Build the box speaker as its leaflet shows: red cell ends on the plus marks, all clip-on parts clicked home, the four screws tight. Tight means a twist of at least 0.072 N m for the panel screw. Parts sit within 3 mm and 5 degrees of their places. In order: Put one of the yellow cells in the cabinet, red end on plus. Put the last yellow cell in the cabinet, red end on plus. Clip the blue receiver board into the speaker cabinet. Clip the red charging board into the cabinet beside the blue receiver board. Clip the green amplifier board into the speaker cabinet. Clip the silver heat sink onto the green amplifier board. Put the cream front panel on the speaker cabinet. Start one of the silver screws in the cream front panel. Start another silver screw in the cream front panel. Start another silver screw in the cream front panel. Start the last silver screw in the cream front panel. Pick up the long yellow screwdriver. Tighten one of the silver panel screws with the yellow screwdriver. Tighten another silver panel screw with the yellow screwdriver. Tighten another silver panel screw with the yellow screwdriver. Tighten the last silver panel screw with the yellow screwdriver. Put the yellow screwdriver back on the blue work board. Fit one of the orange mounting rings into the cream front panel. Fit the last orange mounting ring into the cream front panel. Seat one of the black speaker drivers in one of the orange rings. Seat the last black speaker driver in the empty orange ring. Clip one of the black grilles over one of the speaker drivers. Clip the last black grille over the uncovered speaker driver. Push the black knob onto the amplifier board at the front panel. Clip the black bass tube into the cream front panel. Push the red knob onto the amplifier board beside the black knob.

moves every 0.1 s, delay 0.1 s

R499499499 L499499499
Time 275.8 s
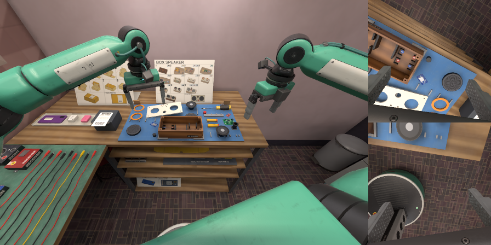C545 R573582340500600500595500532110e649549291 L465578351500600500405500468110e393544295

B504499496
B514498486
B527496473
R500501502 B539494462
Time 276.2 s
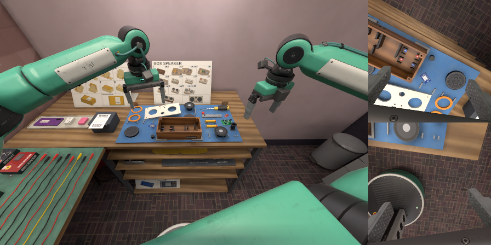C545 R573582341500600500595500532110e649549293 L465578351500600501405500468110e393544294

L500502502 B546492455
B549491452
B548491452
B542493458
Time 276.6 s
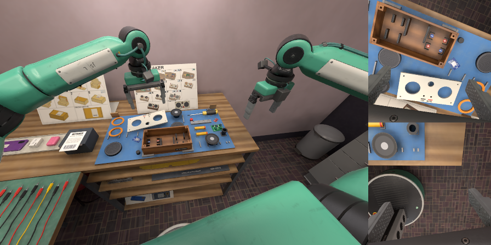C545 R573582340500600499595500532110e648549291 L465579351500600500405500468110e393544290

B532495468
B520497480
hold
hold
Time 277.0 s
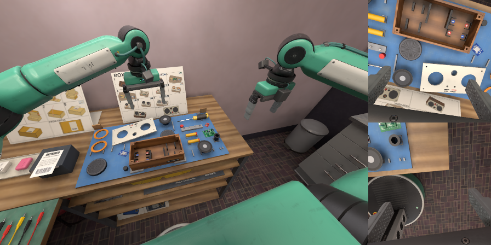C545 R573582339500600499595500532110e649549290 L465578350500600500405500468110e393544293

hold
hold
hold
R495503502500497500460 L494501498e495494496
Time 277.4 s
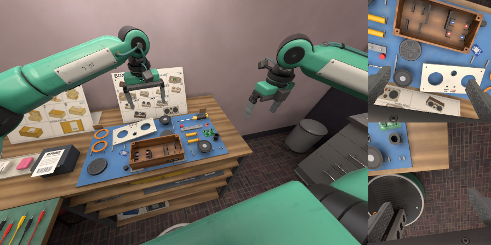C545 R573582340500600500595500532110e649549291 L465578351500600500405500468110e393544295

R489507502500493500460 L487502492e488488491
R481514504500488500460 L477504487e480494487
R474521508500483500460 L469507485
R466528513501477500466 L460511482
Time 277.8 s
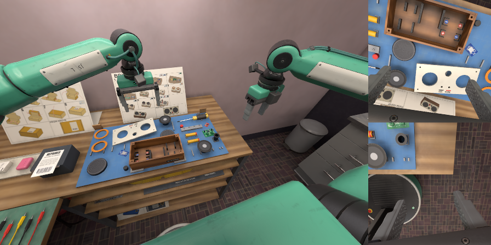C545 R567587342500600499590500545058e647546294 L458580347499600501405500468110e388541291

R460533516501473500500 L453513479
R457535516500471500500e469488541 L450514476
R457536516500470501500e464491542 L449513475
R457536516501470501500e461493541 L449513476
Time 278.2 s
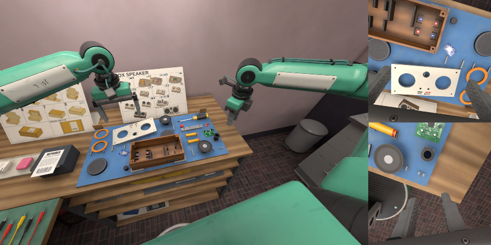C545 R551602348501600499565500576034e637538308 L439586338500600501405500468110e372546279

R458535517501471501500e458496540 L449514476
R457536517501471501500 L449514475
R457536517501471501500 L450513476
R457536516501470501500 L450513476
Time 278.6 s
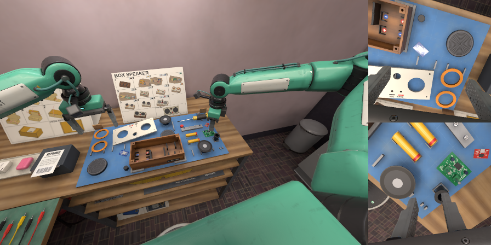C545 R533618356500600499527501596034e620536325 L418592328500600501405500468110e357551262

R458535516501471501500 L449514476
R464530514501475500500e458511525 L450514476e482507456
R471524512501480500500e464510519 L452513477499500500500e485505459
R480517508500485501500e476509512 L459510480
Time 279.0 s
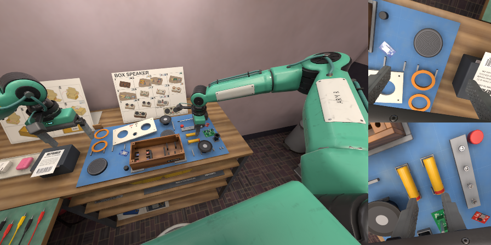C545 R517632362501600500487501599034e601541338 L396599318500600500405500468110e348555242

R488511505500491501500 L468509484
R495505503501496501500 L477506489
L485503492
L493501495
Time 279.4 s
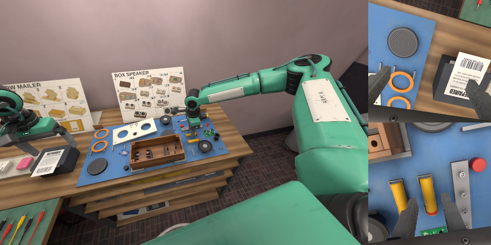C545 R512637364500600500475500597034e594544341 L383602312500600500405500468110e344557229

R501499499500500500500
hold
hold
hold
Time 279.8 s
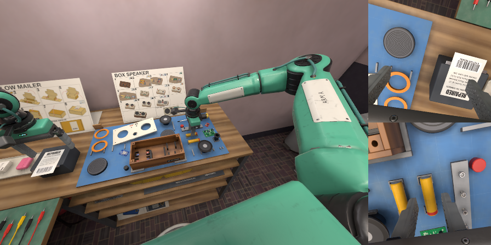C545 R512637364500600500475500597034e594544341 L382603312500600500405500468110e343558227

hold
R502498499 L502498499
hold
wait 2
R500502499
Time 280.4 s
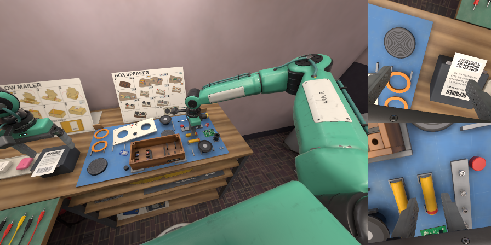C545 R512636364500600500475500597034e595544341 L382602312500600500405500468110e343558227

R501505499
R501510499
R502513499
R501511499
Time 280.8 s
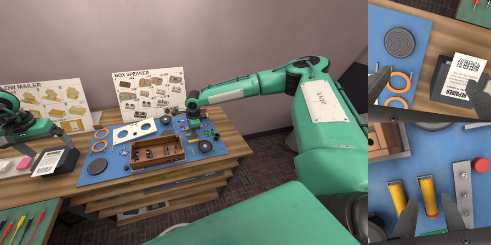C545 R512640364500600500475500597034e594546342 L382602312500600500405500468110e343558227

R501507499
hold
hold
hold
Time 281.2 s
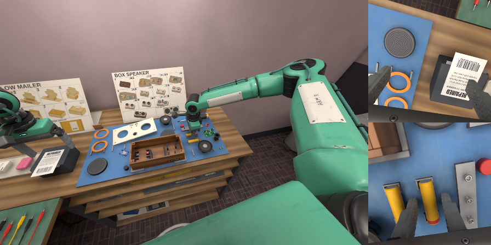C545 R512642364500600500475500597034e594547342 L382602312500600500405500468110e343558227

R501500499501500500466
hold
hold
hold
hold
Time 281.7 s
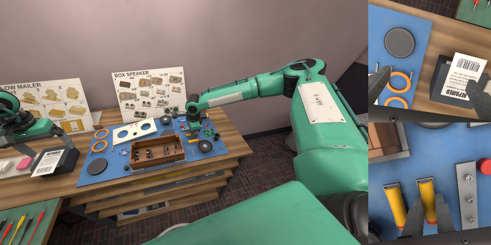C545 R512643364500600500475500597016e594547342 L382602312500600500405500468110e343558227

hold
R500493500
R500485499
R499474498e500488498
R495466496e498484498
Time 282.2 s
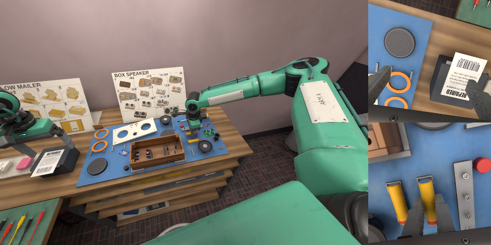C545 R512639364500600501475499597016e594546341 L382602312500600500405500468110e343558227

R483463489499500501500e491482500
R469466483499500502500e482484503
R457478478499500502500e469490508
R449491473499499502500e460497511
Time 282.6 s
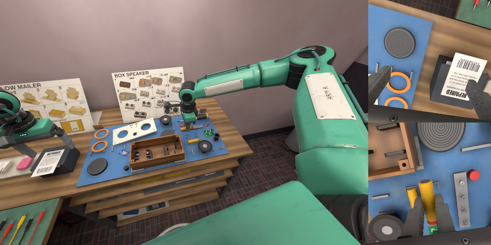C545 R503624359498600500476500597016e591538341 L382602312500600500405500468110e343558227

R446497471499500503500e455500511
R447497472500500504500e455500508
R447497472500500504500e453500506
R447497471499500504500e452502504
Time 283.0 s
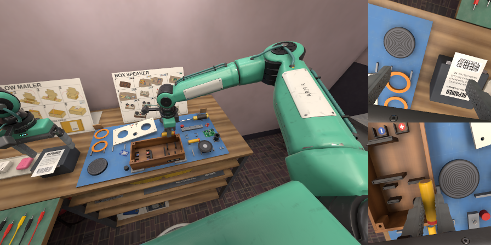C545 R480623347494600499475500597016e573537345 L382603312500600500405500468110e344558227

R448497472499500503500e453503502
R451498474499500503500e454504500
R460504478500500503500e462507499
R470512484500500503500e470510499
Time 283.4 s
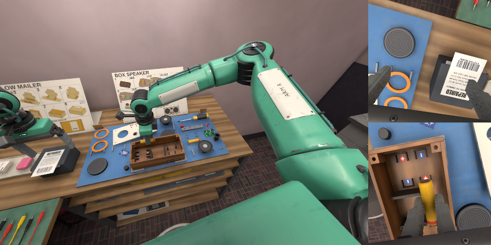C545 R456623335490600498475500597016e549538346 L382602312500600500405500468110e344558228

R484522491
R496528497
R501526499
R502517500
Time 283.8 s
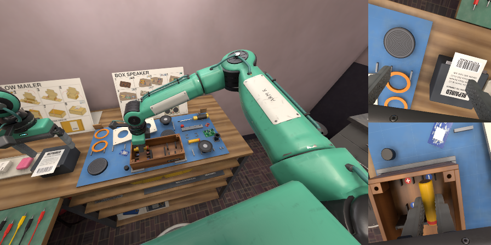C545 R451634332489599497475500597016e543544346 L382602312500600500405500468110e344558227

R501507500
hold
hold
hold
R500501500
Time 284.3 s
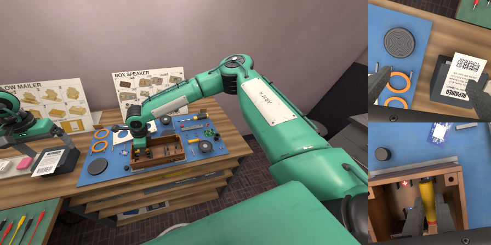C545 R451636333489599498475500597016e543546346 L382602312500600500405500468110e344558227

R498504500
R498506499
R499506499
R502504500
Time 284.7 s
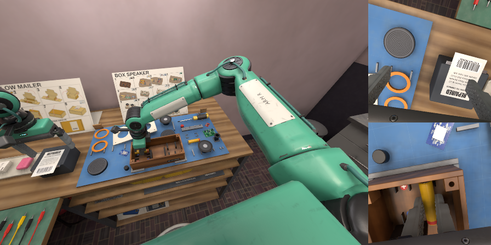C545 R450638333489599497475500597016e542547346 L382602312500600500405500468110e344558227

R503502500500500499500
R503500500
R502500500501500497500
R502501500502500495500
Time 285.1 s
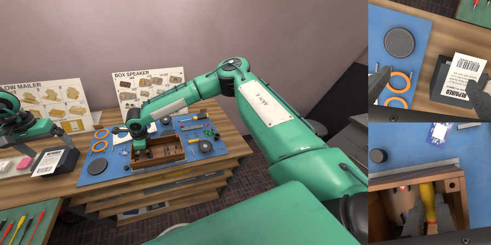C545 R451639333490599497475500597016e542548346 L382602312500600500405500468110e344558228

R502502500502500493500
R501503499502500494500e483499496
R501504499501500495500
R501502499501500497500
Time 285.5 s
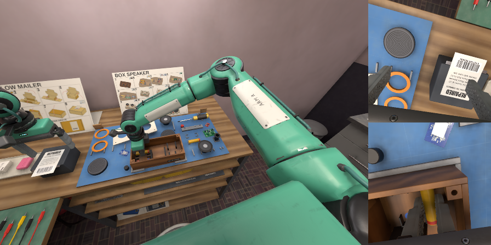C545 R451641333499600500475499597016e536547345 L382602312500600500405500468110e344558228

R501501499
hold
hold
R501501500500500500511
hold
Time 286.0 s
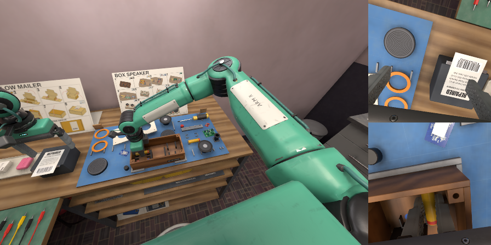C545 R451641333501600501475499597016e534547344 L382602312500600500405500468110e344558228

hold
hold
R501496499
R501491499
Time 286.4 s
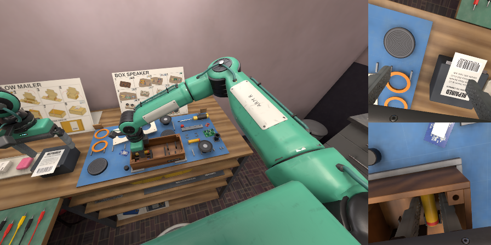C545 R451641333501600501475499597027e534547344 L382602312500600500405500468110e344558228

R501482499
R501473499e502484498
R502466499500501500500
R504462500500504500500
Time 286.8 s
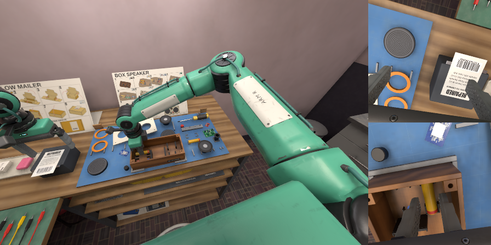C545 R451633333501600501475499597027e535543344 L382602312500600500405500468110e344558227

R512469503500515500500
R524481506500532501500e524484501
R534493509500545501507e529485501
R538498511500549500500e530488501
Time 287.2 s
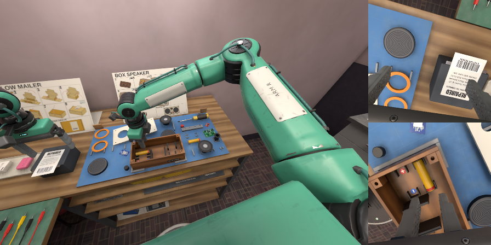C545 R458623335500600501508499600027e542535344 L382603312500600500405500468110e344558228

R537500510500549500500e529490500
R537501510500550500500e530490499
R537501510500550501500e530491498
R537501511500550501500e530490497
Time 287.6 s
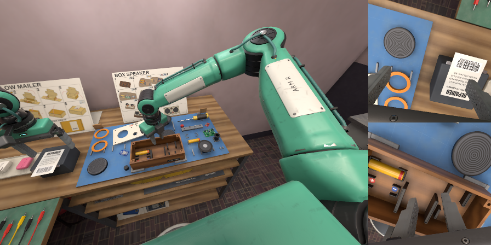C545 R475623340500600501579499561034e559528343 L382602312500600500405500468110e344558227

R537501510500550500500e528493497
R536501510500550500500e528493496
R536501511500550500500e529494495
R536501510500549500500e535506497
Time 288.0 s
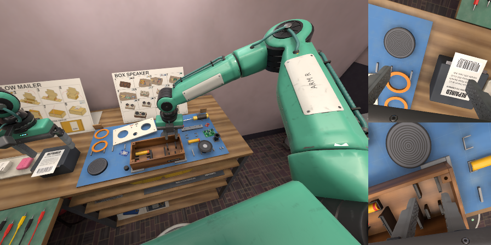C545 R488624345500600501600500500034e569525342 L382603312500600500405500468110e344558227

R537500510500550501500e538509496
R538501510500550501500e540515496
R537503510500550500500e537514495
R537508510500550500500
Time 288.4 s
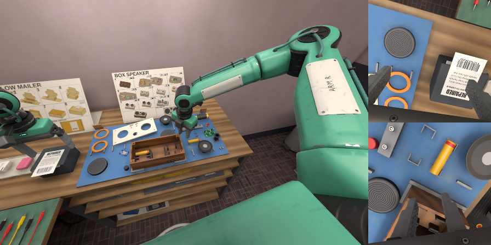C545 R505625350500600500567500426034e589529339 L382602312500600500405500468110e343558227

R531514509500542500500e526519496
R522522506500530500500e518524500
R513524503500518500500
R506519501
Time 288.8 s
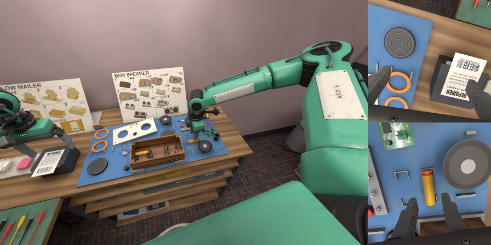C545 R515633353500600500526500403034e597537338 L382602312500600500405500468110e343558227

R502510500
R500503499
R500500499500500500500
hold
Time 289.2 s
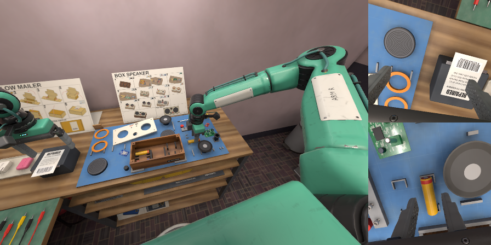C545 R516636353500600500524500403034e597538339 L382602312500600500405500468110e343558227

hold
R500502499
R499505499e498512503
R499510500e499519504
R500514500e498518504
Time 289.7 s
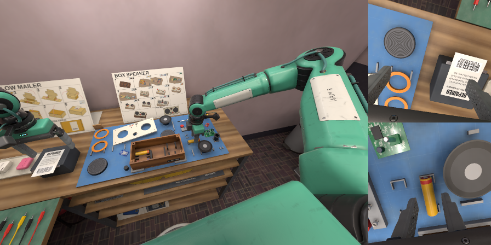C545 R515638353500600500524500403034e598542340 L382602312500600500405500468110e344558228

R500512499
R500508499
hold
hold
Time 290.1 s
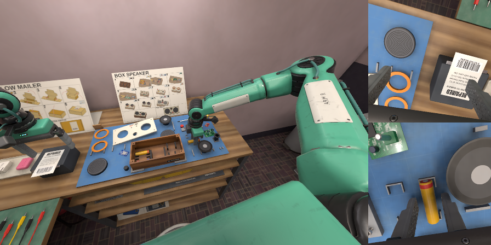C545 R515643353500600500525500403034e597545340 L382603312500600500405500468110e343558227

R501499499500500500466
hold
hold
hold
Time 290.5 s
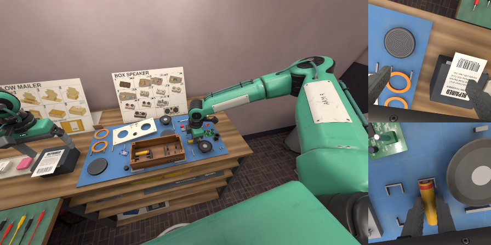C545 R515643353500600500525500403017e597545340 L382603312500600500405500468110e343558227

hold
hold
R500494499
R500487499
R501476499
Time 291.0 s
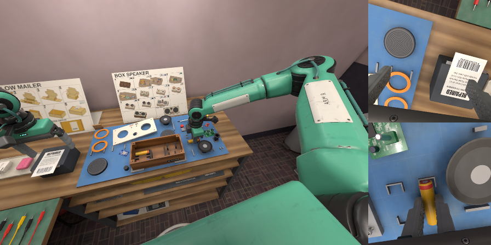C545 R515640353500600500524500403016e598544340 L382603312500600500405500468110e343558227

R500467499500498500500
R492464495500487500500e499482497
R483466491500475501500e490483500
R473477487500463501500e482489505
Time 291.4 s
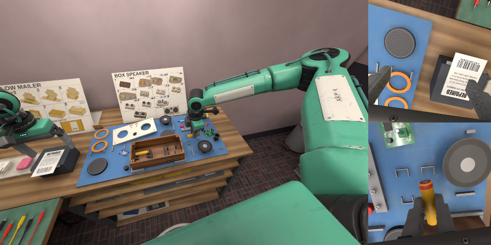C545 R512628352499600500537500407016e599539339 L382602312500600500405500468110e343558227

R468489484500454501500e475499510
R465496483501450502500e471502511
R465498483501449503500e471503510
R466498482501449503500e470505509
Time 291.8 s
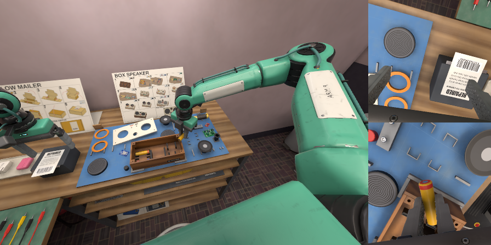C545 R499623346497600500587502451016e589536341 L382603312500600500405500468110e344558227

R466497483502449502500e470506509
R466498483502449502500e469506508
R465498483502449503500e469507507
R465498483503450503500e468505505
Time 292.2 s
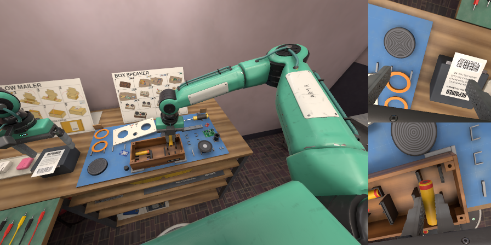C545 R482623338494600499594506533016e573539346 L382603312500600500405500468110e344558227

R466498483503449503500e467505504
R466498483503449503500e467506503
R466497483504450503500
R466497483505450503500
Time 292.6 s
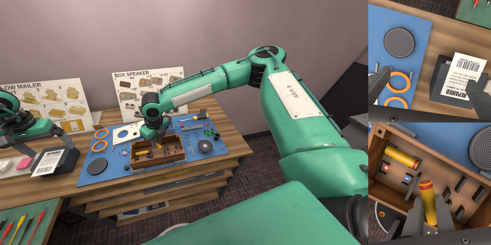C545 R466622330491600498546506589016e559540347 L382602312500600500405500468110e344558227

R467499483505450503500e467508500
R470506485504455503500e471511500
R476514488503464503500e476515500
R487523493502479502500
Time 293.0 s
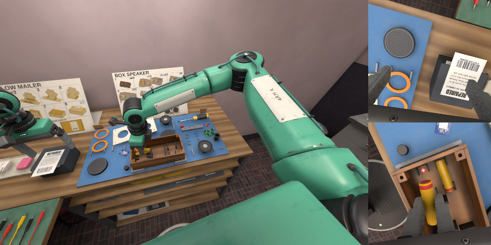C545 R454625324489599497482501598016e547545347 L382603312500600500405500468110e344558228

R497528497
R501524500
R502515500
R501507499
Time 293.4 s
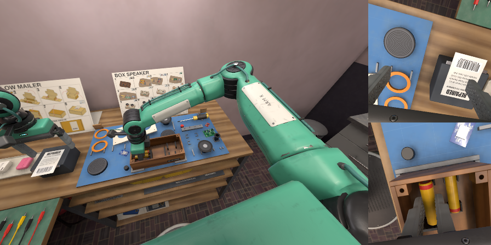C545 R452635324488599497476500597016e545551347 L382602312500600500405500468110e344558227

hold
hold
hold
R502502500500500501500
R503505500
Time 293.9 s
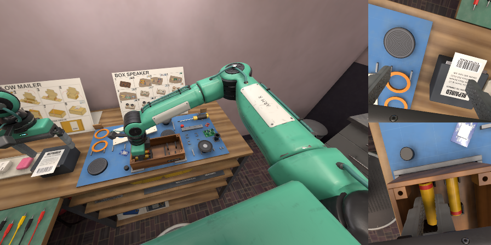C545 R452636324488599497476500597016e545552347 L382602312500600500405500468110e344558228

R503506500500499501500
R502505500
R502503500
R502501500
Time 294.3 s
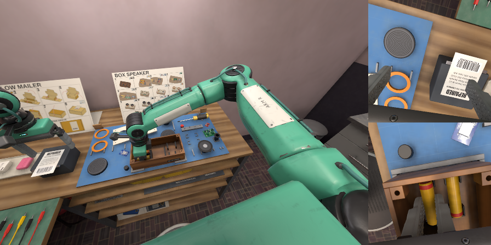C545 R453638324487599497475500597016e545554347 L382602312500600500405500468110e344558227

R503501500501500499500
R503501500501500497500
R502502500501500495500
R502503499502500493500
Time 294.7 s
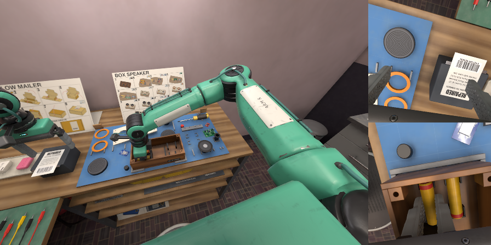C545 R453639324490599498475499597016e543554347 L382602312500600500405500468110e344558228

R502503500502500493500e482495496
R502504499502500495500
R502503500501501497500
hold
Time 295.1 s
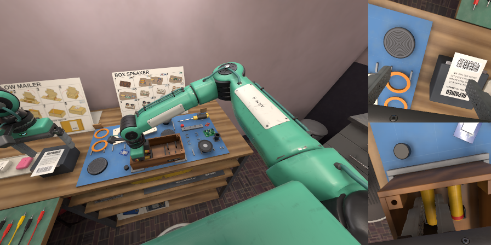C545 R453640324498600500475499597016e539551346 L382602312500600500405500468110e344557228

R501501500
hold
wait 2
R502499500
R502499499500500501511
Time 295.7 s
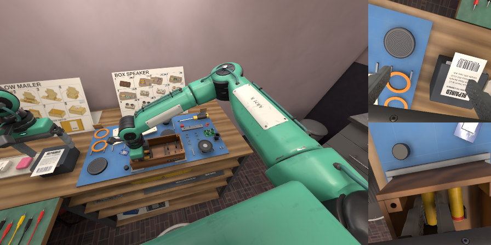C545 R453640324499600501476499597016e538551346 L382602312500600500405500468110e344557228

hold
hold
hold
R500498500
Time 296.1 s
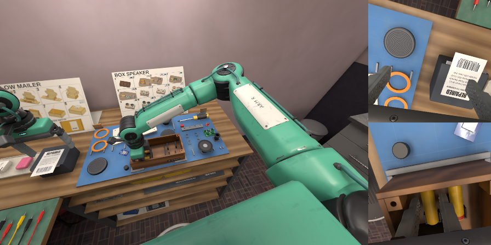C545 R453640324499600501476499597027e538551346 L382602312500600500405500468110e344557228

R500493500
R501487499 L502499500500499500460
R502476499 L506500501500493500460
R502467499 L511503504500485500460
